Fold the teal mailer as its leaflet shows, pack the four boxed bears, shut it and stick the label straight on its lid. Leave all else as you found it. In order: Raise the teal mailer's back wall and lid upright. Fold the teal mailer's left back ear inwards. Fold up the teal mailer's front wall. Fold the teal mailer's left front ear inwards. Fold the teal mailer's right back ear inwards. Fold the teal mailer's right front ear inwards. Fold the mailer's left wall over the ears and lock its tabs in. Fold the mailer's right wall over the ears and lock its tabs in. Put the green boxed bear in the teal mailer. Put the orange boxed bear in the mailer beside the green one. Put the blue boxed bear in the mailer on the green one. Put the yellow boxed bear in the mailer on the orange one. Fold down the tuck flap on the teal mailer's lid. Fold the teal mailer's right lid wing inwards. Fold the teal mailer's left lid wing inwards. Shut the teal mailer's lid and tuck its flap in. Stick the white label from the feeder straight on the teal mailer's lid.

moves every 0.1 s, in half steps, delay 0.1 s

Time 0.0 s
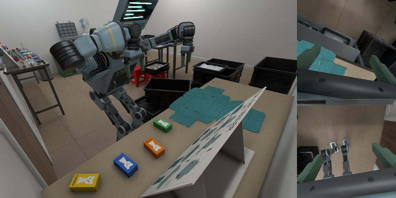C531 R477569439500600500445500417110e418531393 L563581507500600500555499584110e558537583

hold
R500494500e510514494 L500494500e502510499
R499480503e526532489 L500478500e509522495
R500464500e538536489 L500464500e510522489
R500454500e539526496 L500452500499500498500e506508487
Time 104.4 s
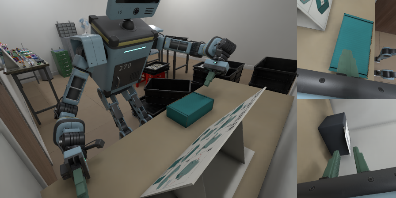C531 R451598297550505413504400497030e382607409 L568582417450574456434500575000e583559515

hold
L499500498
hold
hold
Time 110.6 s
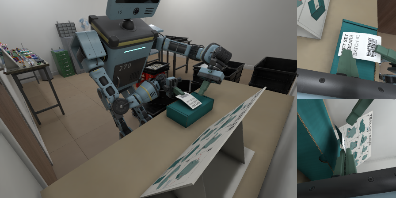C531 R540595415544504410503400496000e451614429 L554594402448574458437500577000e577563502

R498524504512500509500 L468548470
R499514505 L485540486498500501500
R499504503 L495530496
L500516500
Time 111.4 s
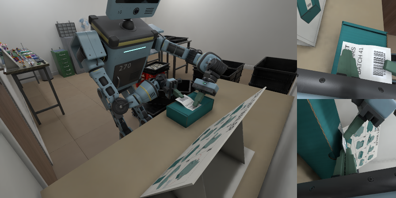C531 R540597416543510410506401492004e450615431 L551601399448574457437500577000e574568499

R488488514
R480492526501500502500
R476492530506500506500
R477484528511500510526e495510540 L500504500
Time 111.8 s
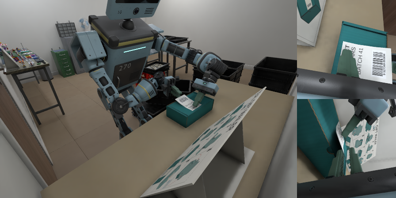C531 R536595421543512411508401490014e449616433 L551601399448574457437500577000e574568499

R486470515512500509500e506506543 L496494505
R496456505510502508500e520498537 L491484512
R502448499509502507500e527492538 L478486529
R502452499509500507500e526488529 L469500542
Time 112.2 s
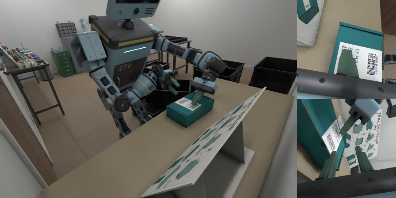C531 R534586423542522412515403482040e453616442 L548599402448574457437500577000e575567502

R500472500 L475516533
R499490498 L489522513
L497516502
L498506501
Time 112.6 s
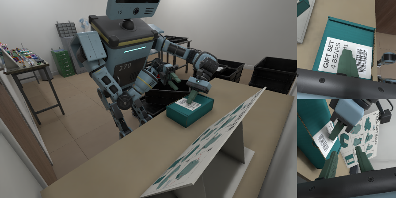C531 R534582423542525413516403480040e455615444 L545602407448574457436500577000e577570507

L494494506
L486484515502502499500
L475486529
L468500540e513500534
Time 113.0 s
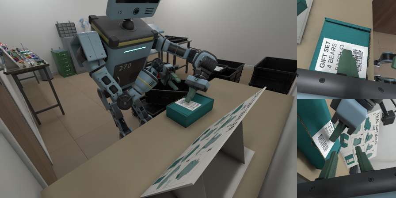C531 R534582422542525413516403480040e455615444 L542600410448574458437500578000e578569509

L474514531e509504527
L489522513
L498516504
L503500505500500500540
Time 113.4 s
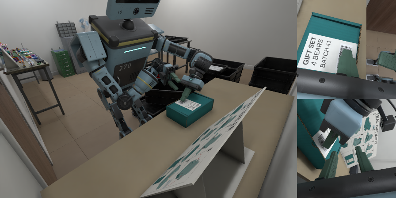C531 R534582422542525413516403480040e455615444 L539602414448574457437501578000e579570513

L523464519
L547424537
L570416556
L584432569
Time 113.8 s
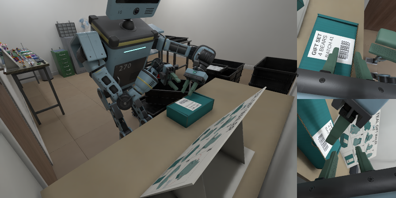C531 R534582422542525413516403480040e455615444 L550588424448574457437501577040e583564521

L592440574
L585444570
L550466542
L517488513
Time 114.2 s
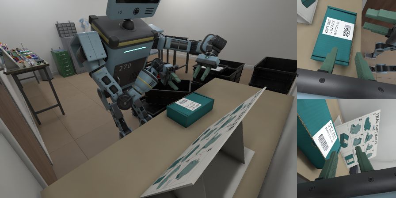C531 R534582423542525413516403480040e455615444 L565578436448574457437500577040e586559533

hold
hold
hold
hold
R501500502
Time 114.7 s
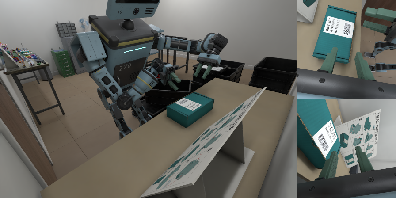C531 R534582423542525413516403480040e455615444 L565578436448574458437500578040e586559533

hold
hold
hold
hold
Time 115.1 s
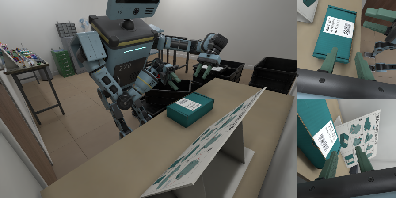C531 R534582423542525413516403480040e455615444 L565578436448574458437500578040e586559533

hold
hold
hold
hold
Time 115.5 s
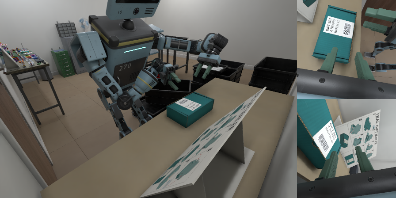C531 R534582423542525413516403480040e455615444 L565578436448574458437500578040e586559533

done
